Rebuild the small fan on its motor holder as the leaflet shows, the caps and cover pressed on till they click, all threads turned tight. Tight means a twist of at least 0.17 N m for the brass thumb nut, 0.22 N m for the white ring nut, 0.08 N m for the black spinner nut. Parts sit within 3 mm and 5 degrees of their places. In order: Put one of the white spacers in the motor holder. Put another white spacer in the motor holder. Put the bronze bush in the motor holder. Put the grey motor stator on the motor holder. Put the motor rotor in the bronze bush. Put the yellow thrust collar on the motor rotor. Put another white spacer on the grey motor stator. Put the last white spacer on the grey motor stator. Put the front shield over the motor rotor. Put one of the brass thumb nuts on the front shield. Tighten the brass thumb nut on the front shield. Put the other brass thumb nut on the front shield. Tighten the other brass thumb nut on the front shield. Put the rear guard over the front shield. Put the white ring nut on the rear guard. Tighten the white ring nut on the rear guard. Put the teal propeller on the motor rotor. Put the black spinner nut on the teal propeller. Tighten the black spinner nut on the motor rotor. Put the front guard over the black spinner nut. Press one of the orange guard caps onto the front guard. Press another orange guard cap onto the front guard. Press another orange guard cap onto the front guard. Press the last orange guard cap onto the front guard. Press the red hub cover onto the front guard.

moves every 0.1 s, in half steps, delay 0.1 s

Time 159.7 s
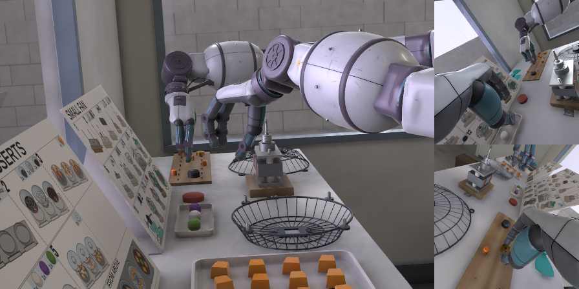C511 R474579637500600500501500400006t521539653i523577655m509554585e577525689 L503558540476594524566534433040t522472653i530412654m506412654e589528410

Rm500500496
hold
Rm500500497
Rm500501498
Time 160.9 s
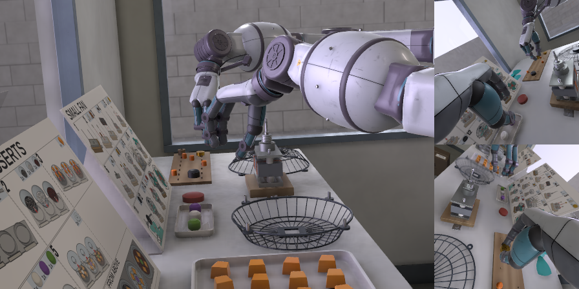C511 R493567621500600502462502408007t521539653i523577655m509556578e592518704 L503558541476594525566534433040t522472653i530412654m506412654e590529410

R588466424496552501500e551466534
R588466424498552500500
R586464424498552500500
R587468426498552500500
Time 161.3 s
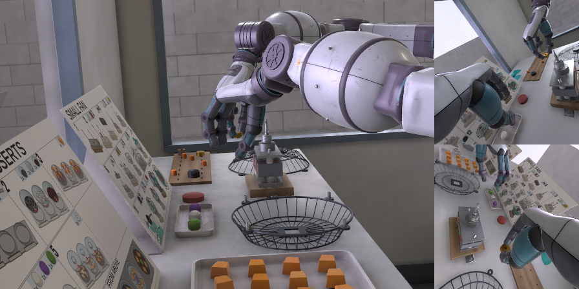C511 R510560606500600501432501427007t521539653i523577655m509556578e601512711 L503558540476594525566534433040t522472653i530412654m506412654e590528410

R572482437498544500500
R551508455498530500500e490486492
R526524477500518498500e491494493
R511516492e495498497
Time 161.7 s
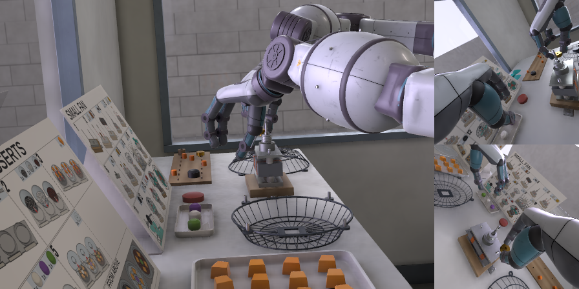C511 R524560595500600500414500449007t521539653i523577655m509556578e601507710 L503558540476594524566534433040t522472653i530412654m506412654e589529410

Re498504498
hold
hold
R500504500498500502500
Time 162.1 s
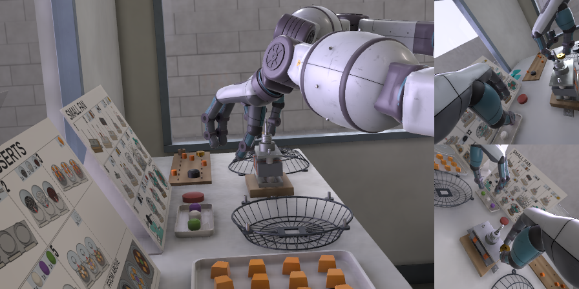C511 R524560594500600500414500449007t521539653i523577655m509556578e601508710 L503558541476594524566534433040t522472653i530412654m506412654e590528410

R500506500496500503500
R500508502496500503500
R500508502496500503500
R500510502
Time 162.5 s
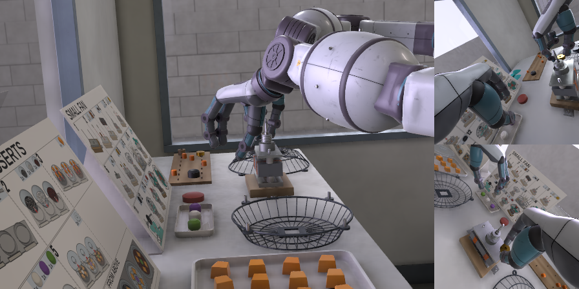C511 R524561595498600498414498449007t521539653i523577655m509556578e602509711 L503558540476594524566534433040t522472653i530412654m506412654e590528410

R500510500
hold
hold
hold
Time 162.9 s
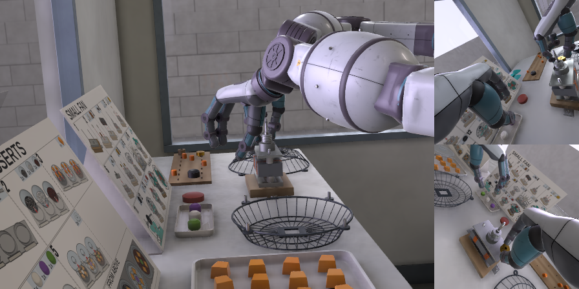C511 R524563595498600498414497450007t521539653i523577655m509556578e603510712 L503558540476594524566534433040t522472653i530412654m506412654e590528410

R502504500502500500500
R500508498504500499500
R500508498
hold
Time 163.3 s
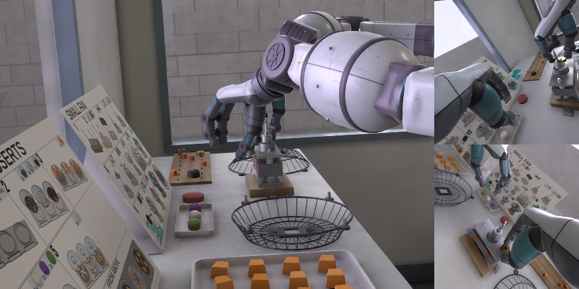C511 R524564594498600499414498449007t521539653i524577654m509556578e602510711 L503558540476594524566534433040t522472653i530412654m506412654e590528410

hold
R500502500500528500500
R500502500500556500500e472490480
R500500498502570500500
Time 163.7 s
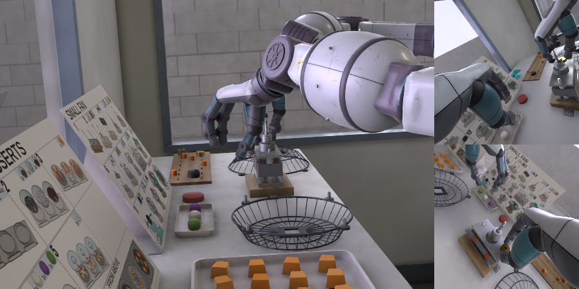C511 R524564594499600499406498465007t521539653i524577655m509556578e599510709 L503558541476594524566534433040t522472653i530412654m506412654e590528410

R500500498502568500500t503513496
R498500500502546502500
R500500500
hold
